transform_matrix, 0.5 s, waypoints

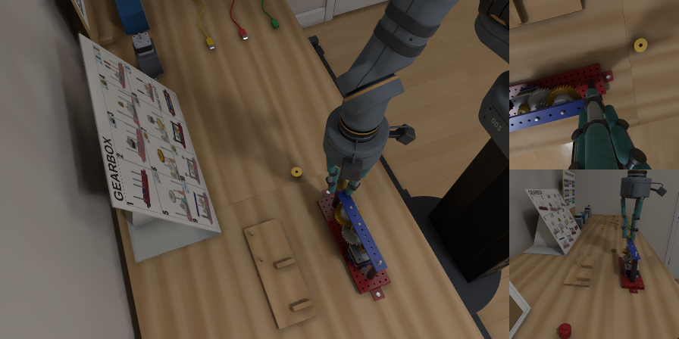R 411 -69 115, 0 0 -100, 49 -87 0, 24. Base. Camera 666 251 868, -12 -48 -87, -95 32 -5
matrix: 0.872 0.490 0.000 0.411 0.490 -0.872 0.004 -0.069 0.001 -0.003 -1.000 0.115; gripper: 0.024
base: 0.000 0.000 0.000

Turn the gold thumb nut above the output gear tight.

matrix: 0.832 -0.555 0.006 0.411 -0.555 -0.832 0.007 -0.069 0.001 -0.009 -1.000 0.115; gripper: 0.000
